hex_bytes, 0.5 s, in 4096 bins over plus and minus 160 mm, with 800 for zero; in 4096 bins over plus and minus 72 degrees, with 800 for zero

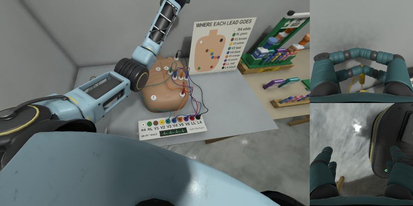R 239 930 -259, -2 100 -5, -96 0 28, 112, tips 19 -66 131, 19 66 131, -19 66 131, -19 -66 131. L 105 205 692, 14 27 95, 99 0 -15, 0, tips 19 2 108, 19 -7 111, -19 -4 106, -19 9 105. Base. Head 20 62. Camera 1358, 0 88 47, 100 0 0

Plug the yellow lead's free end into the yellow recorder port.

8008008008008008000008008008008008008008008008008008008009FB75B72F7C582781AFFD800800800800800800800800800800800800800800800800800
